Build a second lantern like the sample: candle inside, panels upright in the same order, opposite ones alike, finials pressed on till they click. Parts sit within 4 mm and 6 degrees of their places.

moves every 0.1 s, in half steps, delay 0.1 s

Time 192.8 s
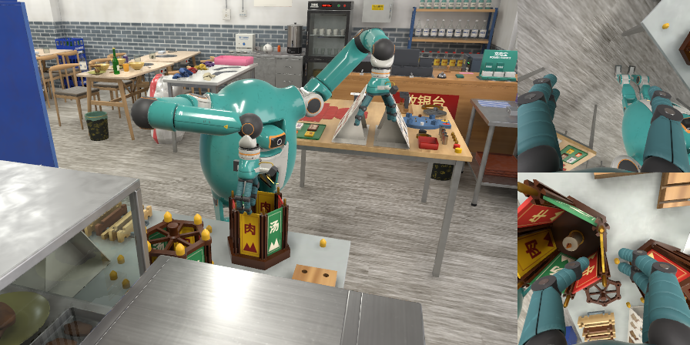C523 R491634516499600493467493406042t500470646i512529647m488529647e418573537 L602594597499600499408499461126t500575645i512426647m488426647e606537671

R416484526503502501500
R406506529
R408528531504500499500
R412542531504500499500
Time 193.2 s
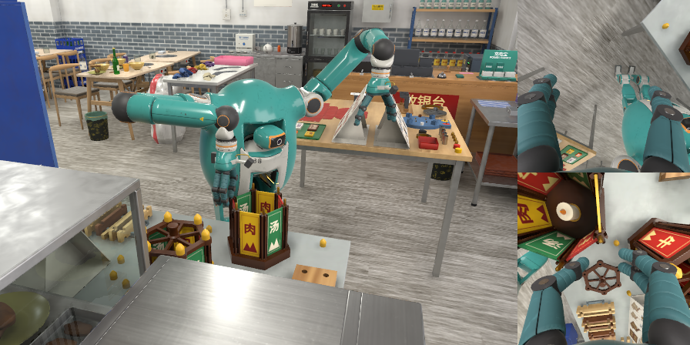C523 R471634522500600495466495406042t500470646i512529647m488529647e400572546 L601594597499600499408499461126t500575645i512426647m488426647e606537671

R413552532504500499500
R415556531
R416556530503500501500
R416556530503500501500
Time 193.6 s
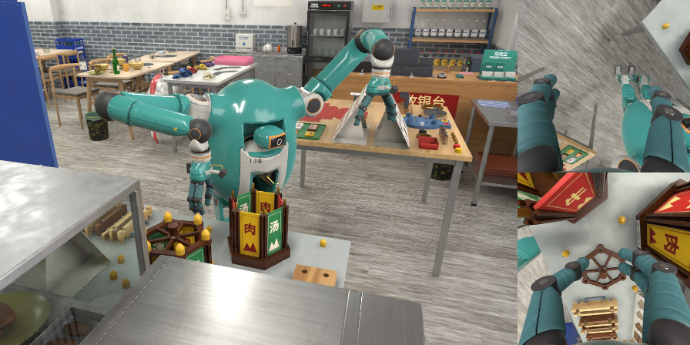C523 R453646529500600497466497406042t500470646i512529647m488529647e385573558 L601594597499600499408499461126t500575645i512426647m488426647e606537671

R418558532
R419560530502500499500
R423558528
R432554524503500501500
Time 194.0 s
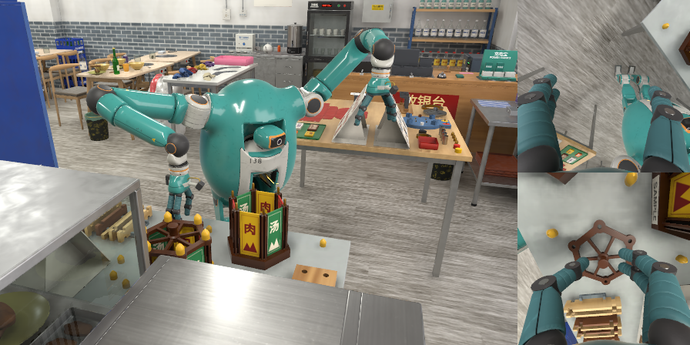C523 R435659536500600498466499406042t500470646i512529647m488529647e375572571 L601594597499600499408499461126t500575645i512426647m488426647e606537671

R451546516
R472538509
R486524505
R497510502
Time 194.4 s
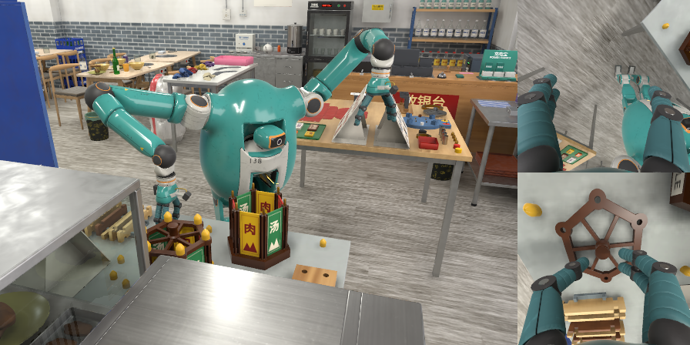C523 R428667539500600499467500406042t500470646i512529647m488529647e374572574 L601594597499600499408499461126t500575645i512426647m488426647e606537671

hold
R500500500502500499500
hold
hold
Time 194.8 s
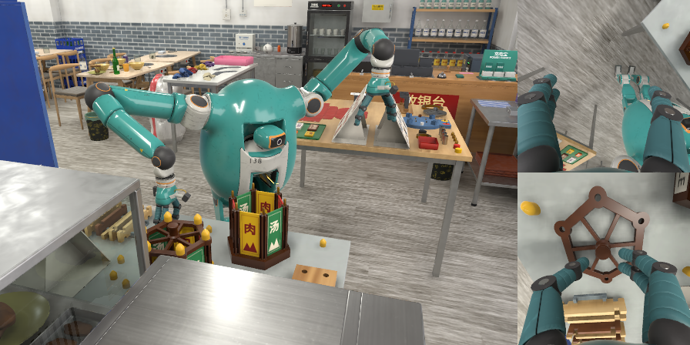C523 R428668539500600500467500406042t500470646i512529647m488529647e373572574 L601594597499600499408499461126t500575645i512426647m488426647e606537671

hold
R504514502
R505528504
R504538502
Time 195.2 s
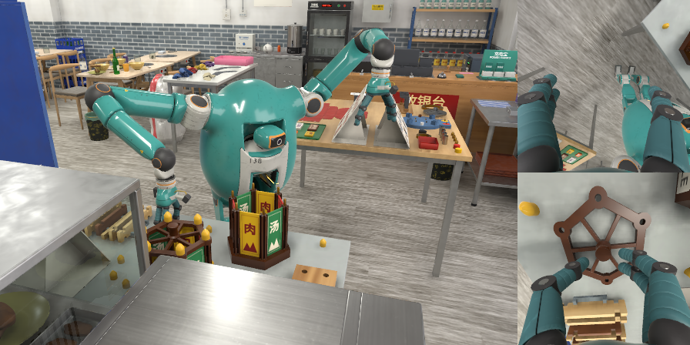C523 R428671539500600500467500406042t500470646i512529647m488529647e374573573 L601594597499600499408499461126t500575645i512426647m488426647e606537671

R501540502
R501536502
R501528502
R500516500
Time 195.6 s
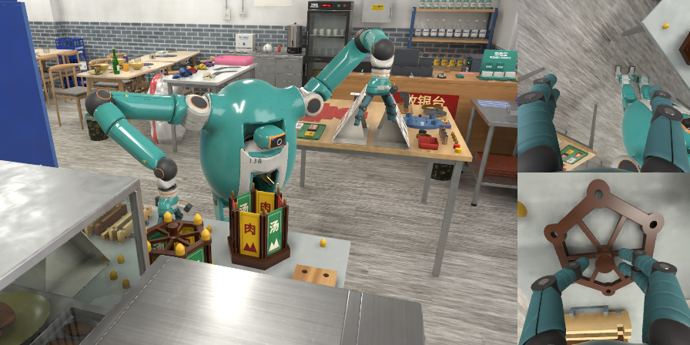C523 R429678539500600500467500406042t500470646i512529647m488529647e375576569 L601594597500600499408499461126t500575645i512426647m488426647e606537671

hold
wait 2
Rt500505500i500495500m500495500
hold
Rt500505500i500495500m500495500
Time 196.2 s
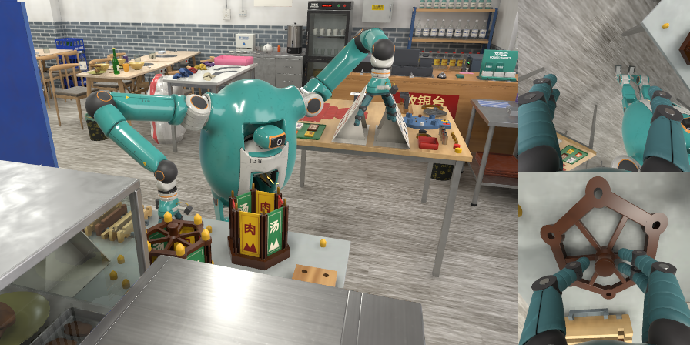C523 R429679539500600500467500406036t500473646i512526647m488526647e375577569 L601594597499600499408499461126t500575645i512426647m488426647e606537671

Rt500505500i500495500m500495500
Rt500505500i500495500m500495500
Rt500505500i500495500m500495500
Rt500505500i500495500m500495500
